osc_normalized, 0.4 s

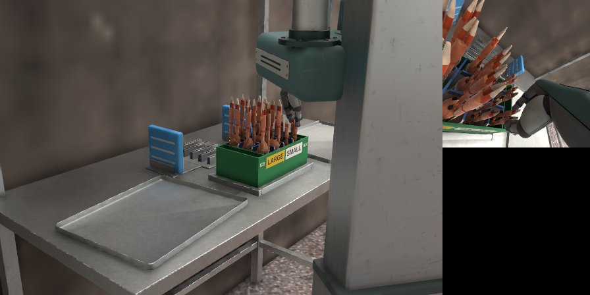R 530 -36 156, 5 -19 -98, 99 16 2, 13, tips 15 27 124, 15 65 125, 7 44 67. Base. Camera -738 449 522, 93 -20 -32, -21 -98 0

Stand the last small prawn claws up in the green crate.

[0.002, -0.001, 0.000, -0.005, -0.006, 0.002, 0.60, 0.006, -0.040, 0.003, -0.001, 0.042, 0.004, 0.000, 0.000, 0.000, 0.000, 0.000, 0.000]
